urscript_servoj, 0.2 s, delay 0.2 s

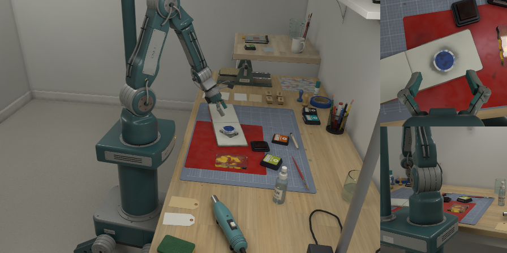R joints -49 14 141 96 -25 128, 334 237 117, 55 -1 -84, 0 -100 1, 70. Base. Camera 484 -1144 798, -19 86 -48, 97 23 2
servoj([-0.8631, 0.2412, 2.4540, 1.6725, -0.4391, 2.2348])
rq_move(1)
set_base([0.000, 0.000, 0.0000])

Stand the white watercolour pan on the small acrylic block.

servoj([-0.8889, 0.1841, 2.4644, 1.7941, -0.4593, 2.1266])
set_base([0.000, 0.000, 0.0003])
